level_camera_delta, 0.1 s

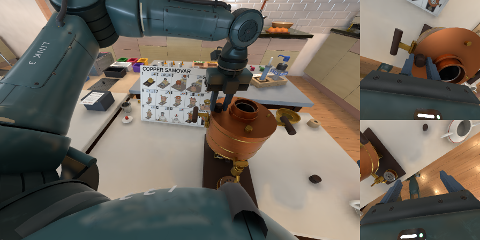R 409 222 78, -1 100 0, 87 1 -49, 98. L 128 249 313, 0 100 1, 100 0 2, 31. Base. Head 22 45. Camera 505, 0 70 71, 100 0 0

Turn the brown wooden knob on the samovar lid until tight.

R500500500 L500500500500501500488 B500500500
